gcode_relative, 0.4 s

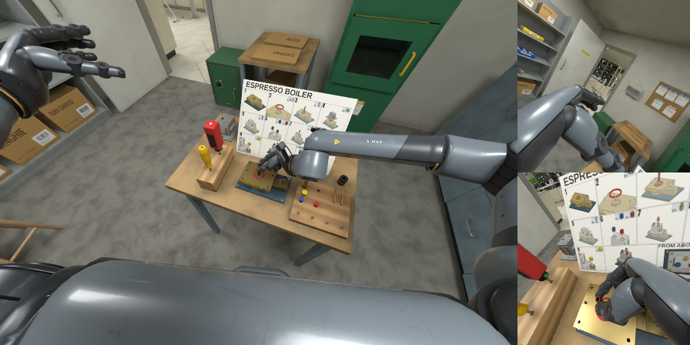R 489 31 929, -4 76 -64, 93 -20 -30, 0, tips 16 35 123, 24 54 124, 6 45 63, -13 42 57. L 450 332 1294, 78 -56 -28, -62 -76 -21, 96, tips 17 13 122, 29 -106 123, 6 -107 125, -18 -107 121. Base. Head 5 56. Camera 121 7 1435, 56 5 -83, 9 -100 0

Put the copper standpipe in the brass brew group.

T1 G91 G1 X0.5 Y0.0 Z-3.3
